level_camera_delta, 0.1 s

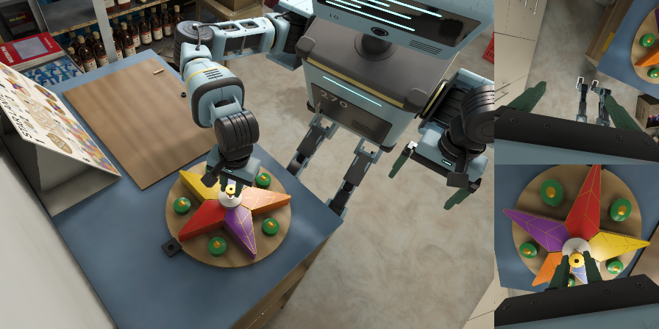R 25 692 455, 0 100 0, -92 0 39, 26. L 412 546 388, 0 100 0, -80 0 60, 110. Base. Camera 784, 7 79 61, 100 -9 0

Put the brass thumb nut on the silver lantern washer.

R500504500500500500474 L500500500 B500500500
